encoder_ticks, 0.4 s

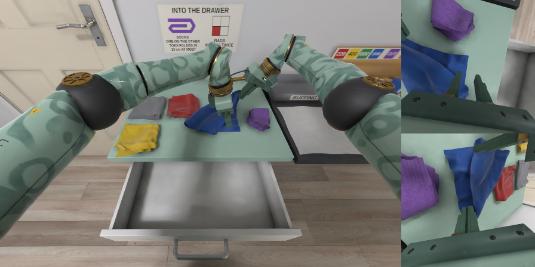R joints 104 11 -86 16 -92 96 -27, 746 -166 835, 9 52 -85, -2 86 52, 2. L joints 106 -6 -93 50 -104 89 -65, 614 -99 823, -4 -29 -96, -100 5 3, 29. Torso joints 166. Base. Head 0 49. Camera 228 0 1193, 66 0 -75, 0 -100 0
3234,2171,1065,2233,1001,3145,1742,2,3259,1984,993,2616,868,3063,1310,29,166,0,0,2048,2047,2602

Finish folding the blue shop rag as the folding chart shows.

3233,2172,1066,2234,1002,3145,1743,2,3232,1866,989,2402,884,3063,1178,29,166,0,0,2048,2047,2602
